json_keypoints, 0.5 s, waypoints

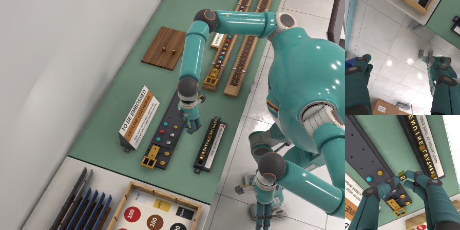R 491 78 94, -4 2 -100, -61 79 4, 8, tips 0 -13 145, 12 14 147, -12 11 146. L 330 479 234, 0 0 -100, 0 -100 0, 126, tips 0 75 145, 12 -74 147, -12 -74 147. Base. Camera 634 978 1394, -5 -60 -80, -100 9 0
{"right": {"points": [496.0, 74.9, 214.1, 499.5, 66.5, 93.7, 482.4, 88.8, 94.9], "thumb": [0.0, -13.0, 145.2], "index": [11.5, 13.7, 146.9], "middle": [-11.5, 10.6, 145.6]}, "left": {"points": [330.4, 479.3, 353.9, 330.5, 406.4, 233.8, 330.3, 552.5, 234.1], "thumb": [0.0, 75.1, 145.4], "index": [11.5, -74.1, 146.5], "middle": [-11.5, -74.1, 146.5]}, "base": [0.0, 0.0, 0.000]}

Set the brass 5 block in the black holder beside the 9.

{"right": {"points": [468.8, 187.2, 197.0, 470.8, 181.7, 76.8, 458.2, 197.2, 77.5], "thumb": [0.0, -11.7, 144.5], "index": [11.5, 10.2, 145.8], "middle": [-11.5, 11.0, 145.4]}, "left": {"points": [330.2, 479.6, 354.4, 330.4, 406.5, 234.4, 330.2, 552.6, 234.4]}, "base": [-0.1, -0.1, 0.000]}
